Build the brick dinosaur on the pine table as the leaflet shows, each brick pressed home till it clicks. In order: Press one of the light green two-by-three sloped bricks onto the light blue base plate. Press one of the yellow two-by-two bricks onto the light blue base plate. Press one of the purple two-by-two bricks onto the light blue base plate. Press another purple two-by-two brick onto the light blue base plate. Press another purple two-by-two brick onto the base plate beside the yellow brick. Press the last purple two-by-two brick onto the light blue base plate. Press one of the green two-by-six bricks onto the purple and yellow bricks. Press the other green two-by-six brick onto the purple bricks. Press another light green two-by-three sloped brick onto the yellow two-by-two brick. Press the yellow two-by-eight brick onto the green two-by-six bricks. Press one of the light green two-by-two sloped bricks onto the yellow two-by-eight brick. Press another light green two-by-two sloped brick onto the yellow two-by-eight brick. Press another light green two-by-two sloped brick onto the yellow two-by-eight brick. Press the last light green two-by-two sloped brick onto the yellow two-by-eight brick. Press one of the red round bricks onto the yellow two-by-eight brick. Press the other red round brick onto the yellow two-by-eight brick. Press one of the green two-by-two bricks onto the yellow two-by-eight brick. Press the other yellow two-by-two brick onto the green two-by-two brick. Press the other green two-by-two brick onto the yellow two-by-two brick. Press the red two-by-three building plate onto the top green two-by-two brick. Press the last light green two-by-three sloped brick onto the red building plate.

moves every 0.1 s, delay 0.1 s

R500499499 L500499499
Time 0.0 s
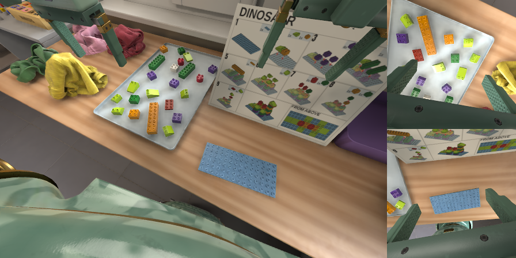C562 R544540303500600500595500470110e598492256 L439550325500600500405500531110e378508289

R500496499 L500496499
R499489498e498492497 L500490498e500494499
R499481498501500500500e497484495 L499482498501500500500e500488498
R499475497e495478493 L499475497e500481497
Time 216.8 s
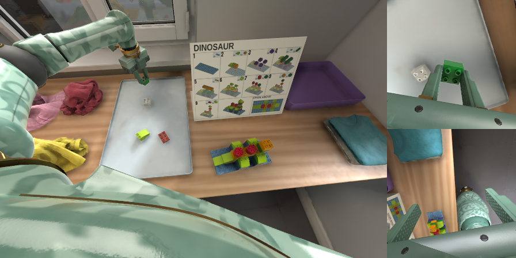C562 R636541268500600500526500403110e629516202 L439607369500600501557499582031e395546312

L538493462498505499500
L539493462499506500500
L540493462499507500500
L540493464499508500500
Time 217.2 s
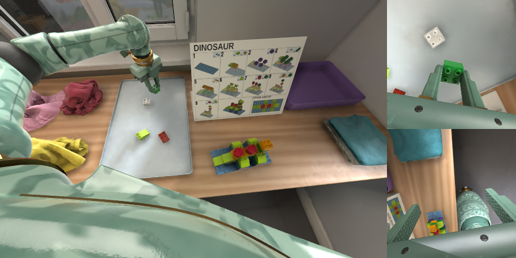C562 R636541268500600500526500403110e629516202 L458604352500600500565500576031e397544313

L540493464499509500500
L541493465500510500500
L541493467500511500500
L541493467499511500500
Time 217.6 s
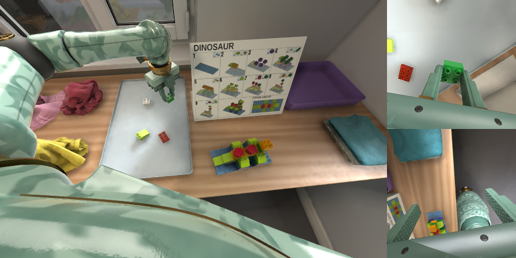C562 R636541268500600500526500403110e629516202 L476601337499600501575500566031e407544318

L542493468499511499500
L542493469500511499500
L542493470500511500500
L543492470500510500500
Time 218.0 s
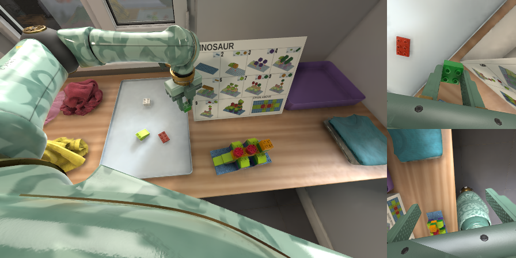C562 R636541268500600500526500403110e629516202 L492599325500600500584500554031e423542324

L544493471499510500500
L544493472500510500500
L544493473500510499500
L545493474500509499500
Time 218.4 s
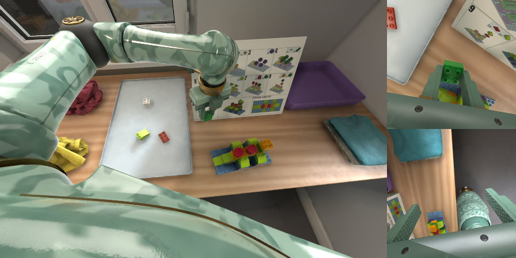C562 R636541268500600500526500403110e629516202 L514595312499600500592501538031e444540325

L546492475500507499500
L546493475500506499500
L546493476500506499500
L547493477500506499500
